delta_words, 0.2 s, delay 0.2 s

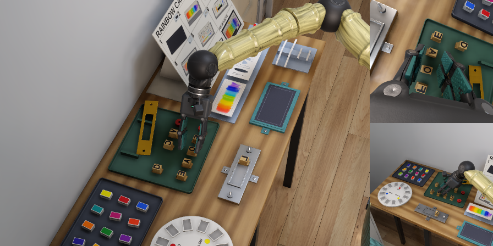R -25 1400 1082, -16 84 -51, -96 -1 29, 36. Camera 1472, -2 77 64, 100 3 0

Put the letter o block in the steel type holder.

R left 1 down 28 tipaway 0
